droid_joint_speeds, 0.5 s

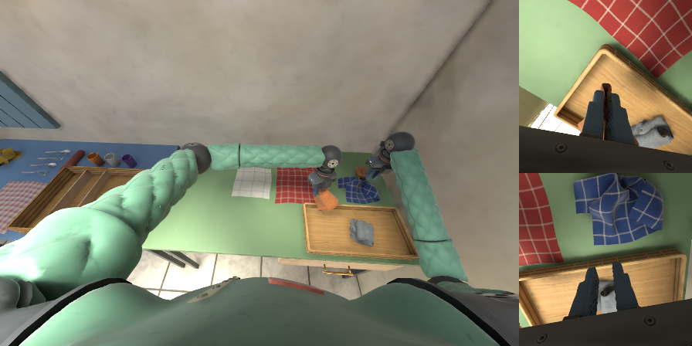R joints 5 37 6 111 40 -115 8, 620 -528 1012, 0 0 -100, 1 -100 0, 19. L joints 62 3 -90 93 71 -90 111, 554 -269 978, -16 1 -99, 35 -93 -7, 7. Torso joints 916. Base. Head 0 52. Camera 139 -7 1668, 61 0 -79, 0 -100 0

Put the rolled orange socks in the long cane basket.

[0.00, 0.00, 0.00, 0.00, 0.00, 0.00, 0.00, 0.83, -0.05, -0.19, -0.07, -0.20, 0.08, 0.01, -0.18, 0.94, -0.001, 0.000, 0.000, 0.000, 0.00, 0.00]
